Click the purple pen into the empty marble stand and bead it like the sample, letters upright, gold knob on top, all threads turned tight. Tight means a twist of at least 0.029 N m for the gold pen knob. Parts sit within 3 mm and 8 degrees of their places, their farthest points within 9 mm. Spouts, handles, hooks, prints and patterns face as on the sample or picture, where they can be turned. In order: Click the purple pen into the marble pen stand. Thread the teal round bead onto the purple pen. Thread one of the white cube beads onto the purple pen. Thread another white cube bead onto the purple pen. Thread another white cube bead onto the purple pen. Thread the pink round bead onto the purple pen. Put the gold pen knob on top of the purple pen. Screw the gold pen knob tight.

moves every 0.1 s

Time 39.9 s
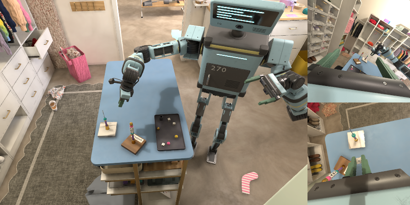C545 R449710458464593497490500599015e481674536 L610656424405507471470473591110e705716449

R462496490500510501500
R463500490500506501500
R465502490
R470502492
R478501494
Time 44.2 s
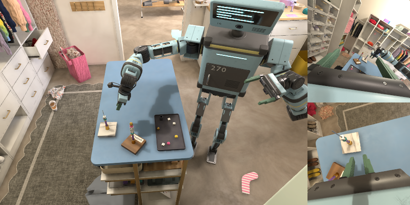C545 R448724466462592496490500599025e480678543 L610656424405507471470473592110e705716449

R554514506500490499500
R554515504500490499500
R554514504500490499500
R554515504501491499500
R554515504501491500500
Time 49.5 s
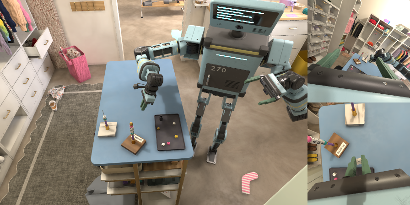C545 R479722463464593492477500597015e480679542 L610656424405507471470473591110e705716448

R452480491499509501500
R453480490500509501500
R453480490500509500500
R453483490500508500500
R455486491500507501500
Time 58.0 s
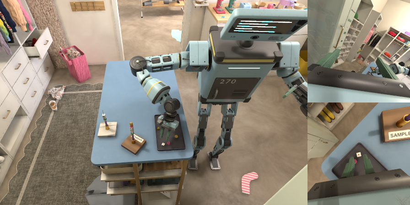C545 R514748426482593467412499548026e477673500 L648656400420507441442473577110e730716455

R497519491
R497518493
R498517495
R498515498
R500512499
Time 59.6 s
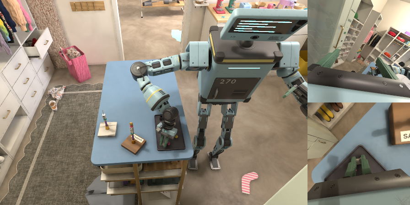C545 R513760422482593467412499547015e478678496 L648656400420507441442473577110e730716455

R499476501
R498467503500501499500
R495461507500503499500
R491459512500506500500
R486461519500509500500
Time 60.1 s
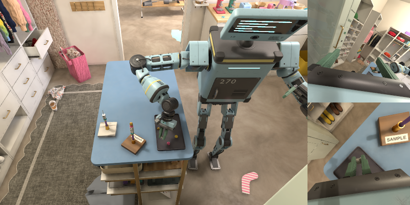C545 R510742425481593467414500551015e477670503 L648656400420507441442473577110e730716455

R481464525500511500500
R476467530500514500500
R474469533500516500500e506474540
R472471534501517500500
R470472532501517500500
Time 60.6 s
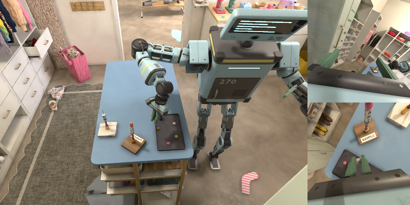C545 R498724441473593474430500572015e479655523 L648656400419507441442473577110e730716454

R467474527500517500500
R464477522500518500500
R461481516500518500500
R459484510500518500500
R458488503500518500500
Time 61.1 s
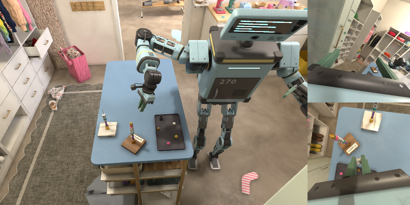C545 R478712452466593484457500590015e484647536 L649656400420507441442473577110e730716454

R456492498500518500500e495505491
R454494494500518500500e493508485
R452496492500517501500e492509481
R453498494501515501500e493509482
R455498497500512501500e495507487
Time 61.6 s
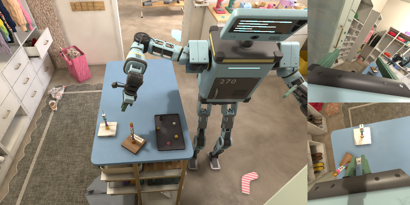C545 R453709449463593496488500599015e481651528 L648656400420507441442473577110e730716455

R458500502500508500500e496507489
R461501504500505501500
R464502507500503501500
R468503508
R475502507
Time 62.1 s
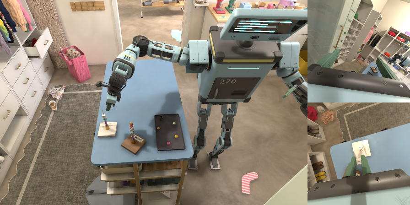C545 R434710451463593500498499600015e480653524 L648656400420507441442473577110e730716455

R484501504
R492500502
R498500501
hold
hold
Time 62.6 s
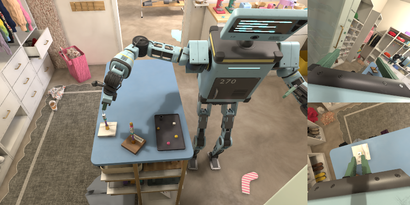C545 R428710453462593499498500600015e479653524 L648656400420507441442473577110e730716455

hold
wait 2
R496501500
R492502500
R489503500
R489505500
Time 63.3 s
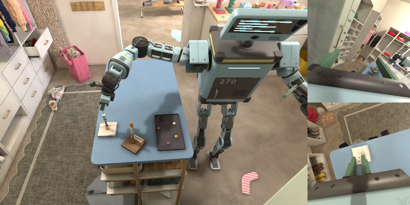C545 R425711453463593499498500600015e479654523 L648656400420507441442473577110e730716455

R493507500
R498508500
R500509500
R500511500
R500516500
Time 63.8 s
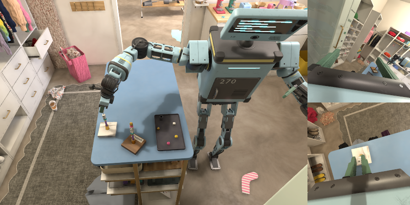C545 R424716453462593499498500600015e479655522 L649656400420507441442473577110e730716455

R500520500
R500517500
R500511500
R500505500
hold
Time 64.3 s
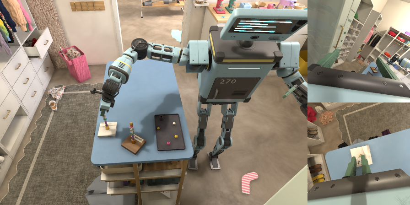C545 R424723453462593499498500600015e478655521 L648656400420507441442473577110e730716455

hold
R500500500500500500515
hold
hold
hold
R503498500
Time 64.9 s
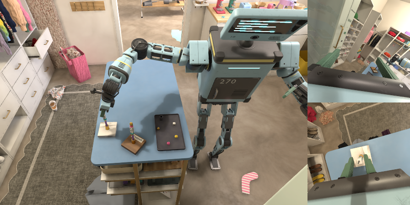C545 R424723453462593499498500600030e478655521 L648656400420507441442473577110e730716455

R507495500
R515488498
R523481494
R529480486500499500500e500501502
R530485474500497500500
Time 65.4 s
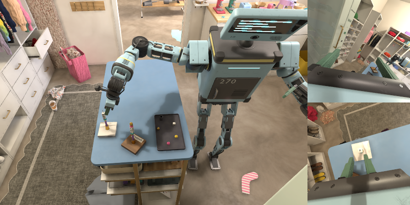C545 R433716450462593499497500600030e479654523 L649656400420507441442473577110e730716455

R535491477500493500500
R543498495500488499500
R548500511500484500500
R550501518500483500500
R551505516500483499500e510488527
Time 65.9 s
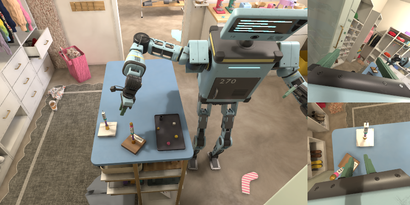C545 R456714448463592491475500597030e481649529 L649656400420507441442473577110e730716455

R551509510500483499500e508493521
R551513503500482499500e505497511
R550517496500482499500e500501500
R547521489500483499500e494507488
R545523482500484500500e490513477
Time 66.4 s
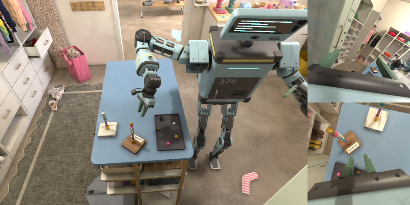C545 R483721449469593479445500584030e482649533 L649656400420507441442473577110e730716455

R542526477500484500500
R539528473501485499500
R536527471500486499500
R536528472500486500500
R535527475500488500500
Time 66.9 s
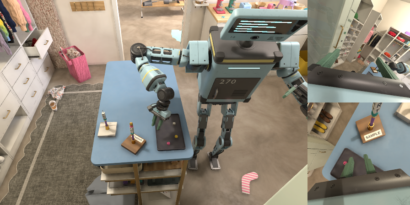C545 R504736435476593472424500565030e477662513 L648656400420507441442473577110e730716454

R534527479500491500500
R531527485500494500500
R528526490500496500500
R522522494
R516516496499499500500
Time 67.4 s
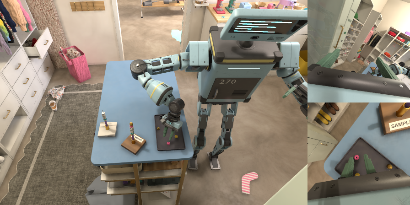C545 R519748428479593470418500557030e478677496 L648656400420507441442473577110e730716454

R509509498
hold
hold
hold
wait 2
R498505498
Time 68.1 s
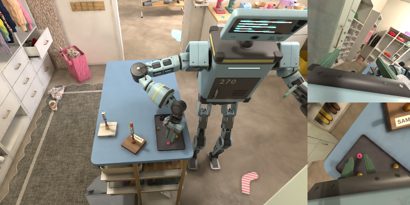C545 R522752427479593469417500556030e479679494 L648656400420507441442473577110e730716454

R496510496
R496514495501499500500
R497515495
R498515498
R499511500
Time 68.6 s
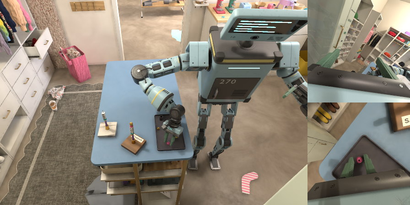C545 R521759425479593469417500556030e479682492 L648656400420507441442473577110e730716454

R500506500
hold
hold
hold
R500500500500500500484
hold
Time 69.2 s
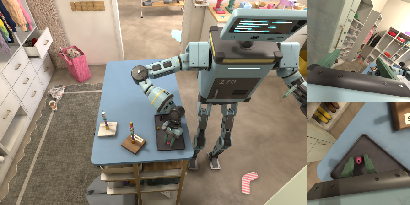C545 R521760425479593469417500556030e479683492 L648656400420507441442473577110e730716454

hold
hold
R500496500
R500490500500500500496
R499480500
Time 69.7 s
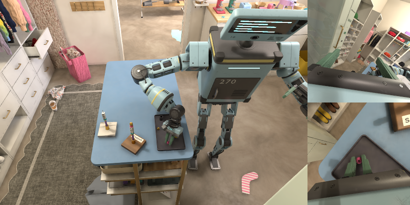C545 R520757425479593469417500556018e479682493 L648656400420507441442473577110e730716454

R498469501500501500500
R494462504500502500500
R488459509500503500500
R481462515500504500500
R473466521500506500500
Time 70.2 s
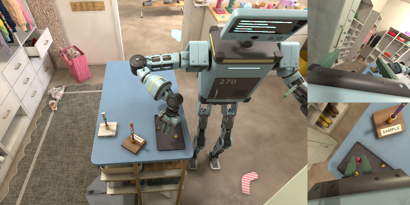C545 R514737430478593470420500560018e477671501 L648656400419507441442473577110e730716454

R466470525500508500500
R462473527500509500500e504468547
R460475527500509500500
R458476526500510500500
R455477522500510500500
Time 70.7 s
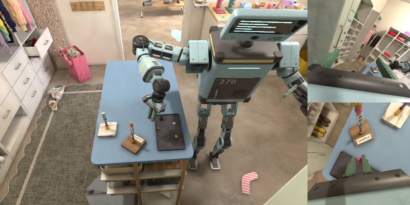C545 R493723444473593474432500573018e480653526 L648656400419507441442473577110e730716454

R453479518500510500500
R452480514500510500500e509490523
R450482510500510500500e506495515
R448484507500510501500e503497507
R448486504501510501500
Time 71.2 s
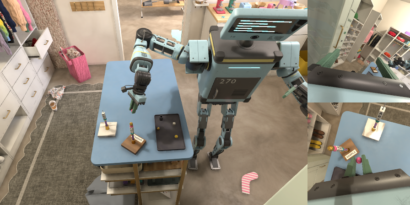C545 R466713450469593480446500584018e484647537 L648656400420507441442473577110e730716455

R449487502500509500500
R451491502500507500500
R455493504500506501500
R457496506500504501500e497506495
R460499506500503501500
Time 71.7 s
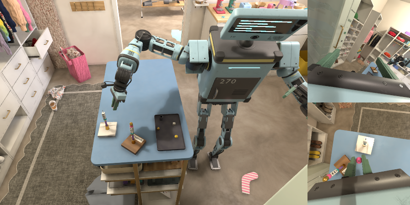C545 R440710452467593484456500590018e483649534 L649656400420507441442473577110e730716455

R463501506
R470502506
R479502505
R487501503
hold
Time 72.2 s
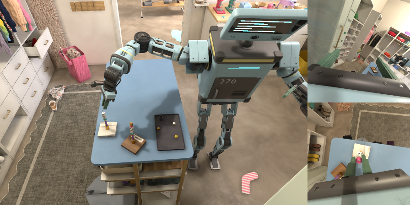C545 R428710454466593484457499590018e482650531 L648656400420507441442473577110e730716455

hold
hold
hold
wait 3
R496501499
R493502497
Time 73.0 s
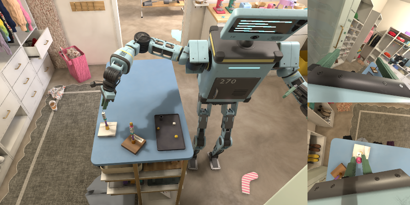C545 R428710454466593484457499590018e482651531 L649656400420507441442473577110e730716455

R491504496
R491505496
R494506497
R498507499
R500508500
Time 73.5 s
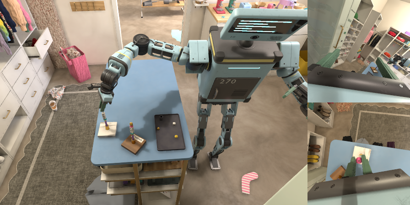C545 R424714453466593484457499590018e480652528 L648656400420507441442473577110e730716455

R500508500
R500509500
R500509500
R500509500
R500507500
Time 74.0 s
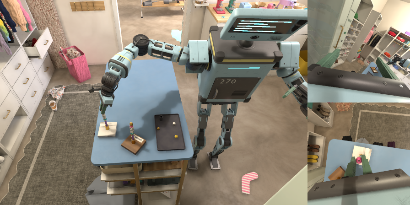C545 R424718453466593484457499590018e480653527 L648656400420507441442473577110e730716455

R500504500
hold
hold
hold
R500500500500500500512
hold
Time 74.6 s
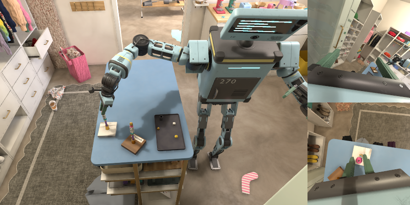C545 R424719452466593484457499590030e480653527 L648656400420507441442473577110e730716455

hold
hold
R503498501
R507494503
R514488504e504496512
R523482504e506494515
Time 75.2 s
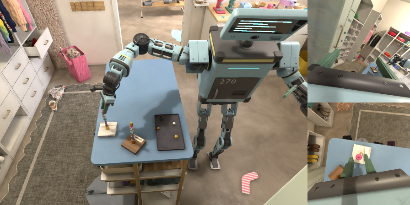C545 R427716453466593484457499590030e481652530 L648656400420507441442473577110e730716455

R531481497500501499500e505493511
R538485484500501498500e500498498
R543492480501503496500
R549501488502506492500
R552507498503508490500
